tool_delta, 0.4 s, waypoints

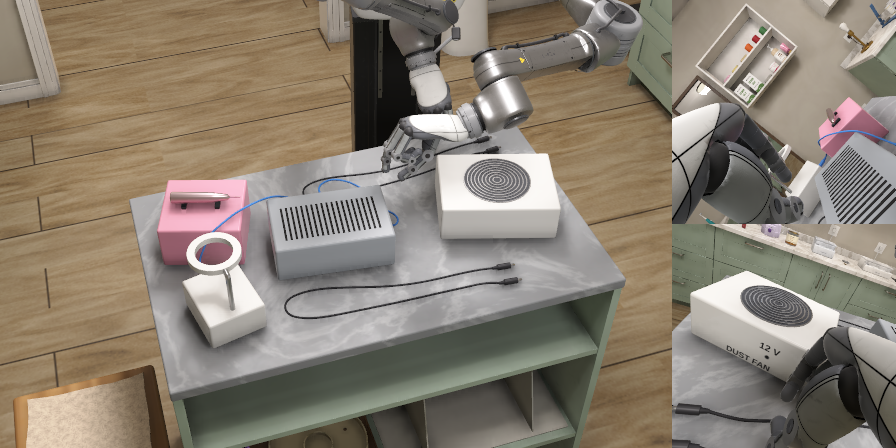R 210 1264 1603, 28 96 -1, 6 -3 -100, 7, tips 17 34 122, 18 67 124, 7 47 80, -11 43 72. L 81 1134 1326, -51 81 -28, 85 53 -1, 7, tips 16 -34 134, 16 -68 135, 7 -47 80, -11 -43 72. Base. Camera 1338, -2 69 72, 100 3 0

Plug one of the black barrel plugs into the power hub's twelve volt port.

R545470533510499468501t500500500i500500500m500500500r500500500 L500500500500500500501t500500500i500500500m500500500r500500500 B500500500
